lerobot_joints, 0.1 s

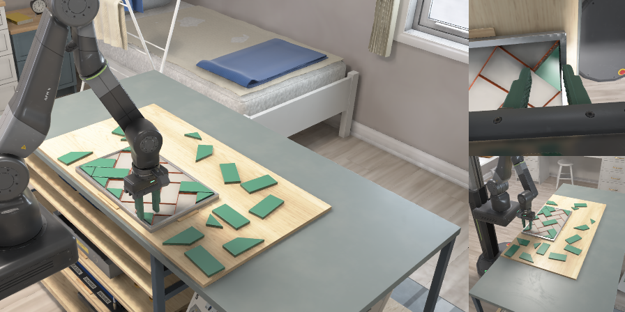R joints 15 36 116 0 28 75, 368 -149 49, 0 0 -100, -100 0 0, 39. Torso joints 457. Base. Camera -312 -1179 970, 59 62 -52, 73 -68 3
{"j1.pos": 14.8, "j2.pos": 35.9, "j3.pos": 116.3, "j4.pos": 0.1, "j5.pos": 28.0, "j6.pos": 75.1, "grip.pos": 35, "t1.pos": 457.0, "forward.pos": 0.0, "left.pos": 0.0, "turn_left.pos": 0.0}

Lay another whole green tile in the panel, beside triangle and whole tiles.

{"j1.pos": 16.7, "j2.pos": 33.7, "j3.pos": 115.0, "j4.pos": 0.1, "j5.pos": 31.4, "j6.pos": 73.2, "grip.pos": 56, "t1.pos": 456.9, "forward.pos": 0.0, "left.pos": -0.2, "turn_left.pos": 0.0}
